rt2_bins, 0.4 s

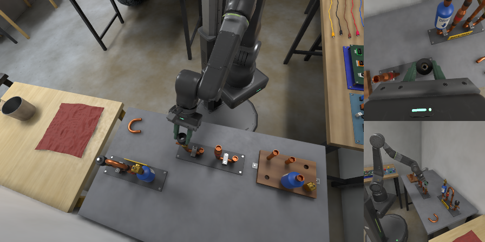R 246 -472 983, 26 -45 -86, -86 -51 0, 39. Base. Camera 487 -522 1592, -44 13 -89, 54 83 -14

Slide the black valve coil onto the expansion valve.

0 128 129 122 128 128 128 254 128 128 128
